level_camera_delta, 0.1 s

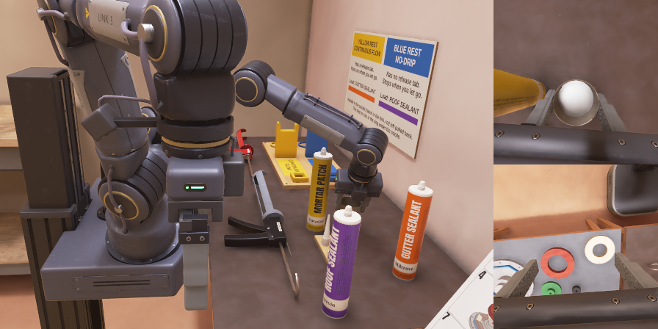R -43 243 356, 0 100 0, -10 0 99, 110. L 296 483 971, 1 90 43, 100 3 -9, 56. Base. Camera 559, 1 36 93, 100 -4 0

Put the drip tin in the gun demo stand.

R500500500500500500500 L517464541509495502497 B500500500
